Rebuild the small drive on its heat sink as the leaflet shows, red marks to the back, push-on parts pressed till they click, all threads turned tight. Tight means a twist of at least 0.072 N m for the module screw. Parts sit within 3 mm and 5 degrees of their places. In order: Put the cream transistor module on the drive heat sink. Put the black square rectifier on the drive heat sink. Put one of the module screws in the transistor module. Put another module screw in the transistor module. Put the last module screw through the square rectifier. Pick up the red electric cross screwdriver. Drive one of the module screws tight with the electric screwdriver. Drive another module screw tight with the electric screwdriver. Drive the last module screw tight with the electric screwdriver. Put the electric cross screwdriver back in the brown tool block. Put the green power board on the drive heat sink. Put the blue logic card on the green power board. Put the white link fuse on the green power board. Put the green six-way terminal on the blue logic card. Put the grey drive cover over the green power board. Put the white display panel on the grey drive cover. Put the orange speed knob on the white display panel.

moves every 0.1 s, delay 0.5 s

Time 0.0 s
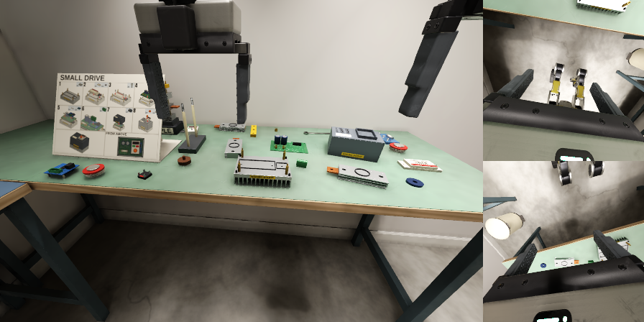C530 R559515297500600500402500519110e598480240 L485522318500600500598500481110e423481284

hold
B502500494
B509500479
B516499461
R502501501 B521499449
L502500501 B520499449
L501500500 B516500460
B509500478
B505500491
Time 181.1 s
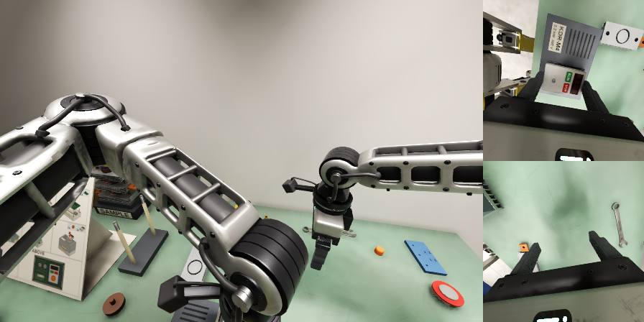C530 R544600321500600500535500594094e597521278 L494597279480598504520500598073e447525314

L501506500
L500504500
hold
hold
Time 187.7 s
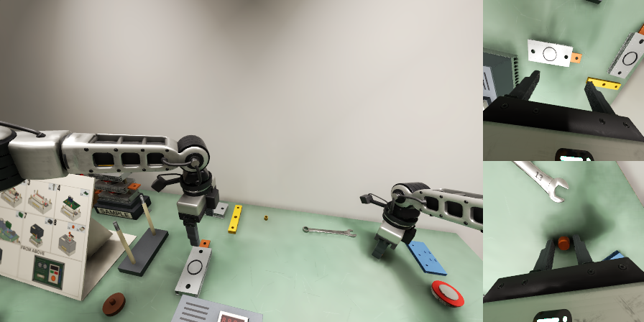C530 R603631340500600500573500568021e604545274 L475600335500600500521500598088e410532306

R499481499
R494472497500497500500
R487470492499494500500
R474475484499489500500
R462482477500484500500
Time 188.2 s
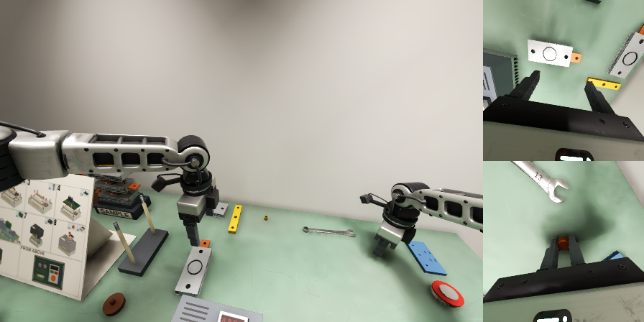C530 R603630339500600500573500568020e605544274 L475600334500600500521500598088e410532306

R455486474500481500500
R454487473499480500500
R454487473499480500500e500486498
R455487473499480501500e498486500
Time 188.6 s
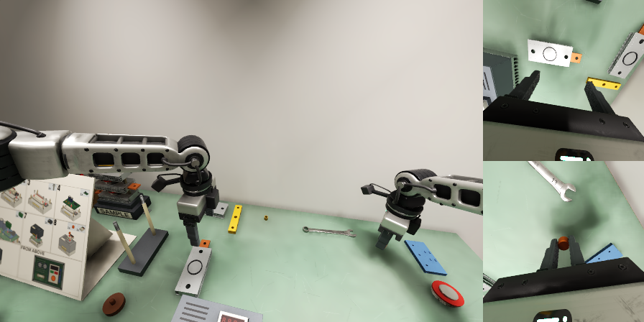C530 R597618336500600500567500575020e609536270 L475600335500600500521500598088e410532306

R454487473499481501500e496487502
R454488473500481500500
R454487473500480500500
R455486473499480501500
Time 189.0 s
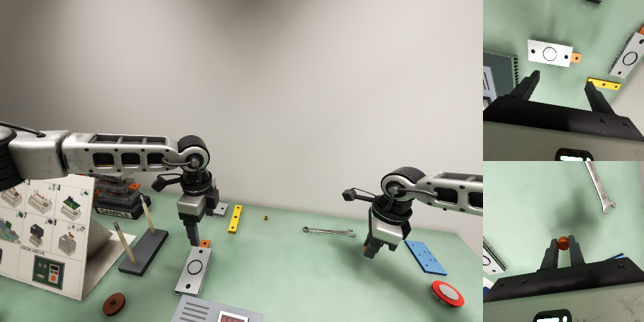C530 R578612325501600500543499591020e611529267 L475600335500600500521500598088e410532306

R455487474499481501500
R455488474500481500500
R454487473500480500500
R454487473500480500500e474488518
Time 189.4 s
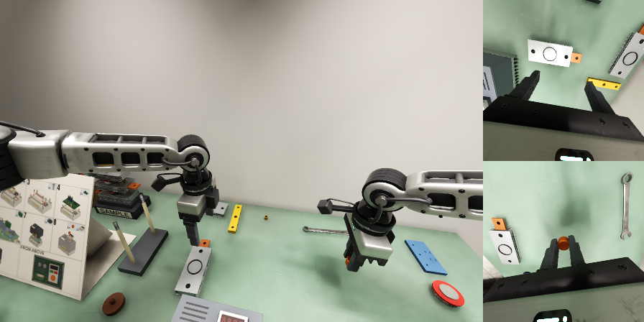C530 R559606313501600501515499599020e609524269 L475600334500600500521500598088e410532306

R455487473499481501500e470488518
R455487474499481501500
R455487474500481500500
R454487473500481500500
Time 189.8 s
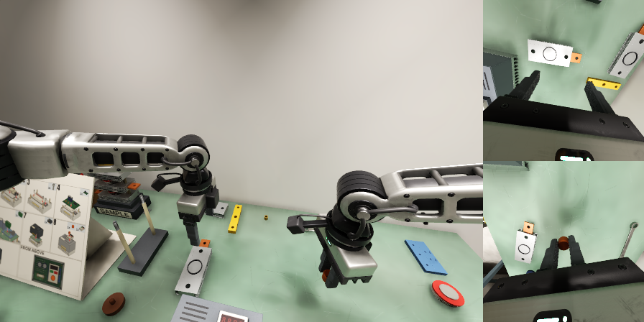C530 R539601302500600500486500599020e601521275 L475600335500600500521500598088e410532306

R455487473500480500500
R456487474499480501500
R458488476499482501500
R463490478500485500500
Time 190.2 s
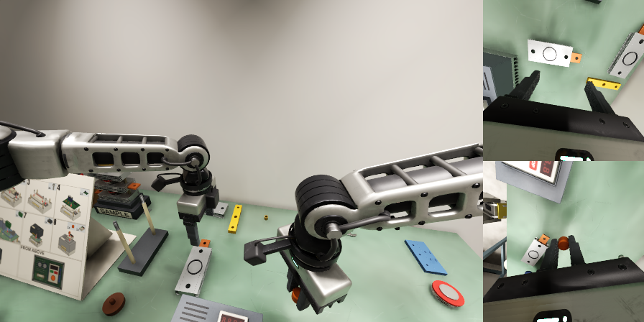C530 R520595290500600500458500591020e587516283 L475600335500600500521500598088e410532306

R474500485500489500500
R484510491500493501500
R493513496
R498511499
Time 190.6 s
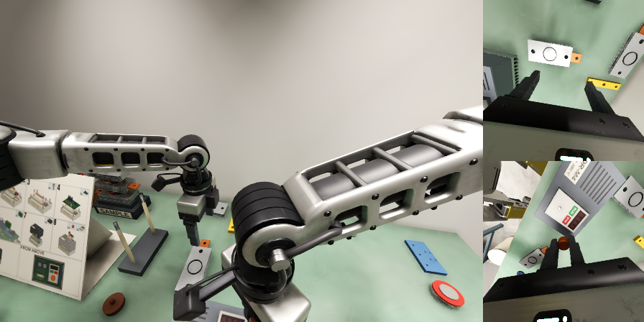C530 R501590279500600500434500575020e570514288 L475600335500600500521500598088e410532306

R500506500500500500500
hold
hold
R501504500e499499500
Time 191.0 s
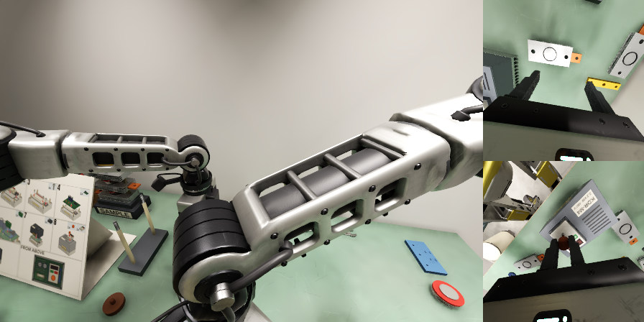C530 R493592274500600500426500567020e560515290 L475600334500600500521500598088e410532306

R501507499e498499500
R500507499
R500506499
hold
hold
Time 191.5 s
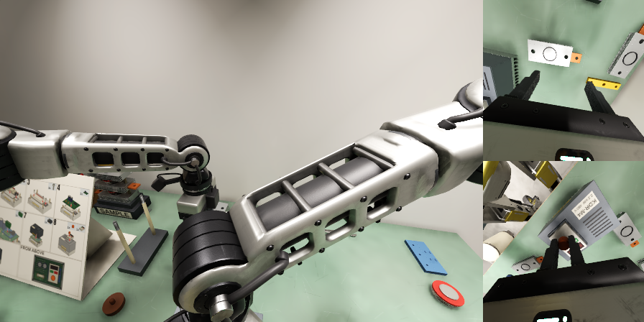C530 R493594274500600500426500567020e560516291 L475600335500600500521500598088e410532306

hold
R500503500
R500506501
R500508501
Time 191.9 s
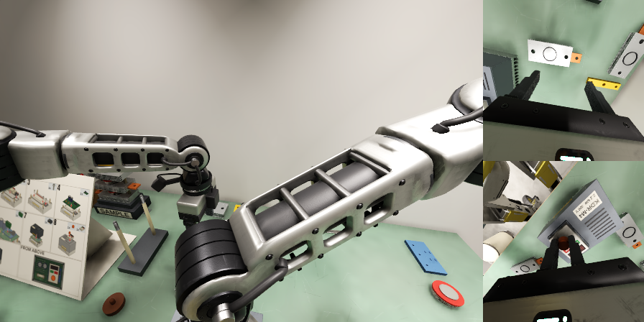C530 R493597274500600500426500567020e559517291 L475600335500600500521500598088e410532306

R501509500
R501512500
R501514501
R501514501
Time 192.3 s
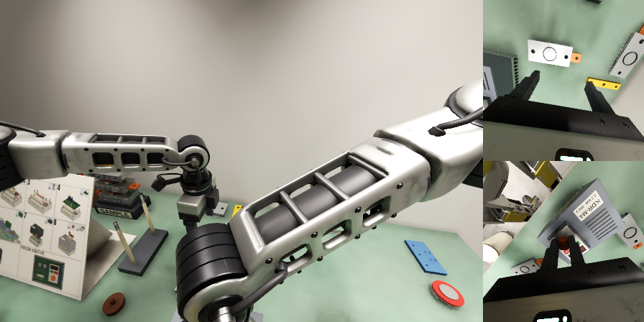C530 R493598274500600500426500567020e559517291 L475600335500600500521500598088e410532306

hold
R501509501
R501505501
R501502501
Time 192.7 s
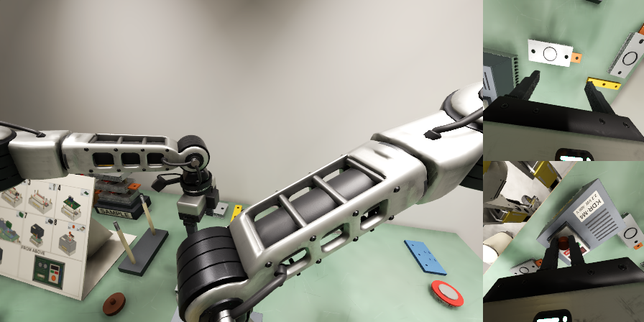C530 R493598274499600500426499567021e559518292 L475600335500600500521500598088e410532306

R501500501
hold
hold
R501500501500500500516
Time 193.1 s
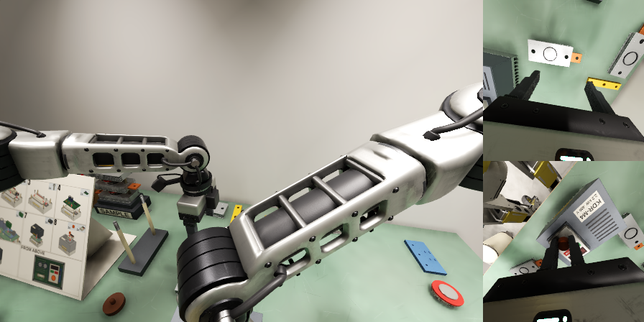C530 R493598274500600500426500567020e559518291 L475600335500600500521500598088e410532306

hold
R500500500
hold
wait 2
R500491500
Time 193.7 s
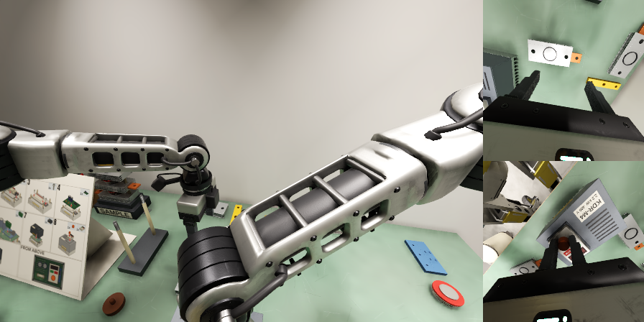C530 R493598274499600500426500567036e559518291 L475600335500600500521500598088e410532306

R503482500
R517478502
R534479504
R545481504
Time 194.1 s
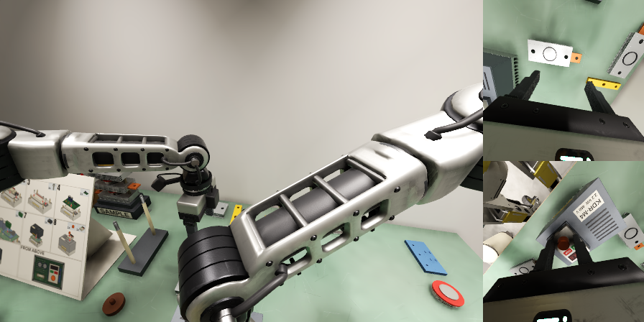C530 R493598274499600500426500567036e559518291 L475600335500600500521500598088e410532306

R549484504500500499500
R547486504
R543487504500500499540e546495475
R535489504500500500540e537496476
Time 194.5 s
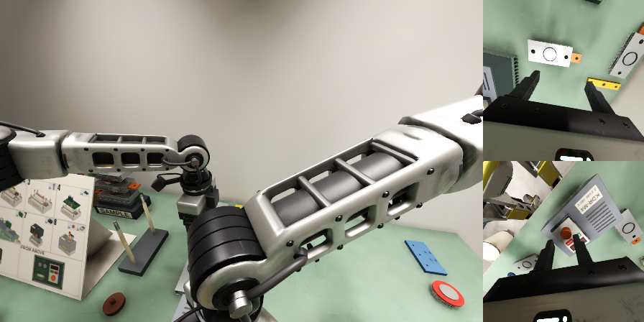C530 R500590275499600500426500567036e569513289 L475600335500600500521500598088e410532306

R528492503500500500538
R519495502
R512497501
R506498501
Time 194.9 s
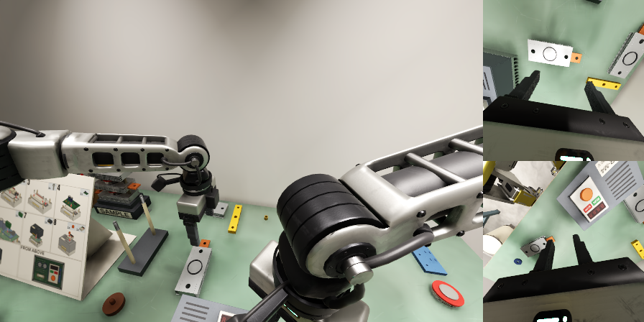C530 R520583277500600500426500567042e590511279 L475600334500600500521500598088e410532306

hold
hold
hold
hold
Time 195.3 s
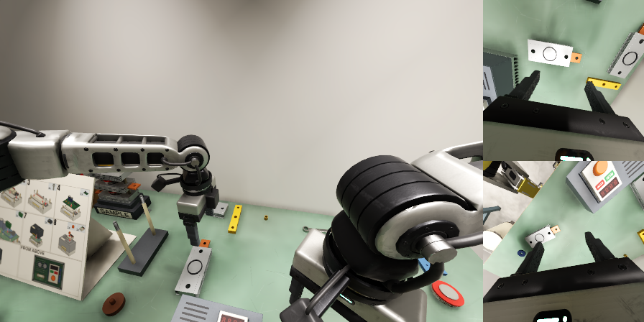C530 R529581278499600500426499567080e600511272 L475600335500600500521500598088e410532306

hold
hold
hold
hold
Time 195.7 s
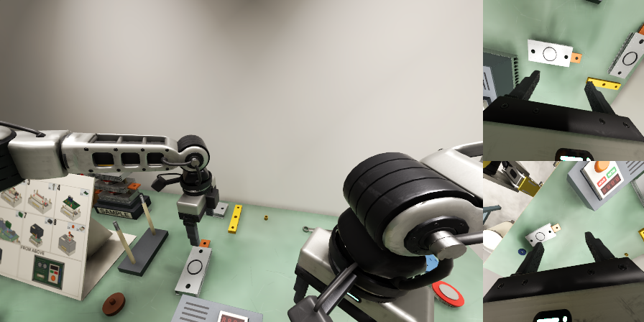C530 R530581278500600500426500567080e600511272 L475600335500600500521500598088e410532306

hold
hold
hold
hold
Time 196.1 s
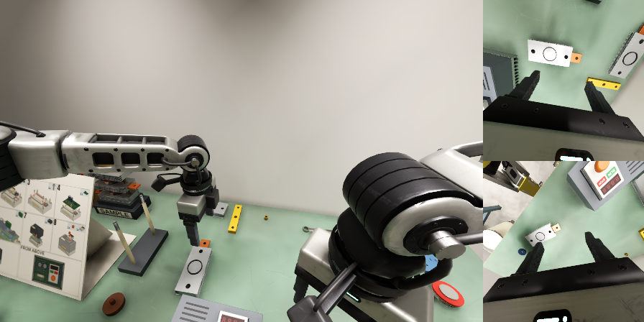C530 R530581278500600500426500567080e600511272 L475600335500600500521500598088e410532306

hold
hold
hold
hold
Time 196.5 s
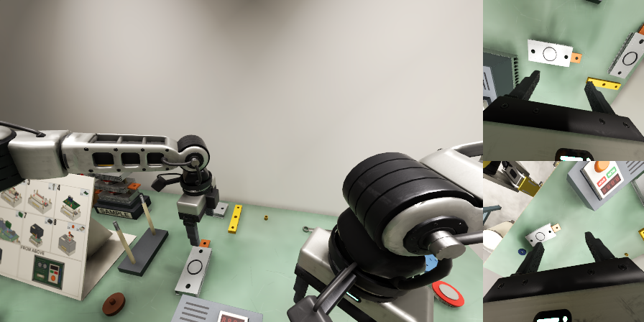C530 R530581278500600500426500567080e600511272 L475600335500600500521500598088e410532306

done
